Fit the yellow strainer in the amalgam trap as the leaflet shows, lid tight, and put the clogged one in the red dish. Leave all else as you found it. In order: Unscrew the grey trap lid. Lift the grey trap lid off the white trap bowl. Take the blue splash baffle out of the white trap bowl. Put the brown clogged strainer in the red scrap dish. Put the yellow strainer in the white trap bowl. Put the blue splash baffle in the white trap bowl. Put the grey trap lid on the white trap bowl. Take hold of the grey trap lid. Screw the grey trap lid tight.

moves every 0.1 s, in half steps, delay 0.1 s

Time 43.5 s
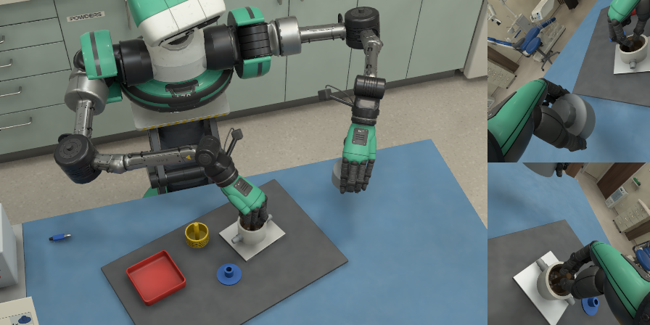C548 R499836515500600500587500451003t515538624i524554625m507557625r490540562l479539556e395807537 L558820533500600500523500597079t515501625i521403627m504411626r488408622l473407608e575789639

R498440501r500500497l500500498
R492440497
R480444489r500501497l500501498
R451464474e467484500
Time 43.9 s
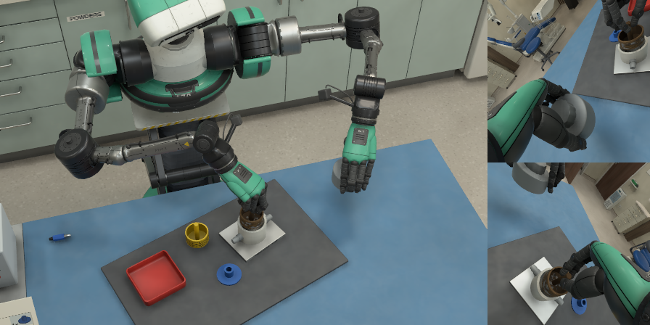C548 R499824515500600500587500451003t515538624i524554626m506557625r490540559l479540553e396801536 L558820533500600500523500597079t515501625i521403627m504411626r488408622l473407608e575789639

R424488458e437498502
R411502448r500501499l500501499e428508506
R408506447
R411504448500502500500 Lt499482501i498505501m501507500
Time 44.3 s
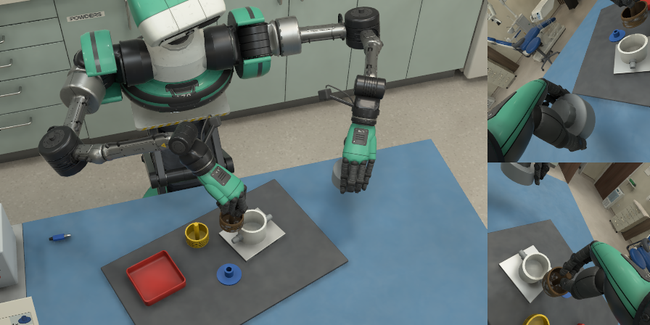C548 R485820507500600500587500451002t515538624i524554626m506557625r490541557l478541552e385800537 L558820533500600500523500597079t515501625i521403627m504411626r488408622l473407608e575789639

R411506450r499501499
R411506450
R411506448
R411506448e451500518
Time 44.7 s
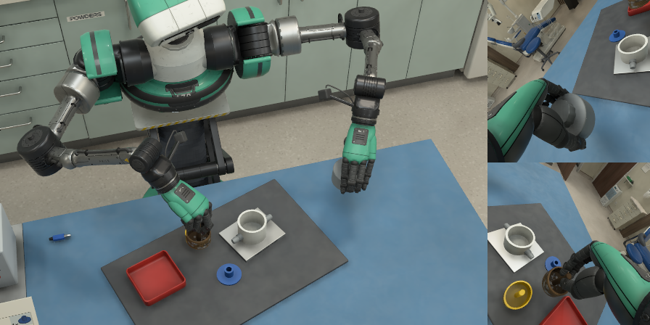C548 R466821496500600500587500450002t515538624i524554626m506557625r490542556l478542551e372803540 L558820533500600500523500597079t515500625i520403627m504410626r488408622l473407608e575789639

R411508450
R420522455
R435540464501502502500
R459548477
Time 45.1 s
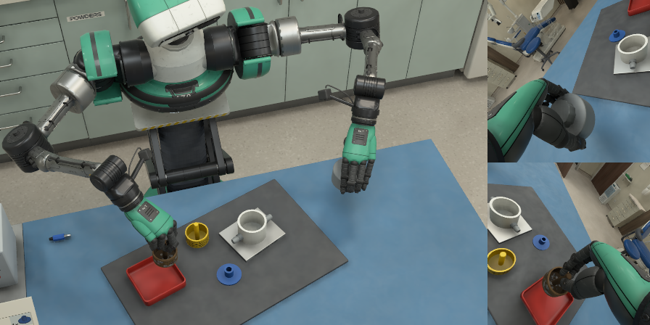C548 R447824485500600500587500450002t515538624i524554626m506557625r490542556l478542551e363804544 L558820533500600500523500597079t515500625i520403627m504410626r488408622l473407608e575789638

R482544490
R497526497498500501500
R500508500
hold
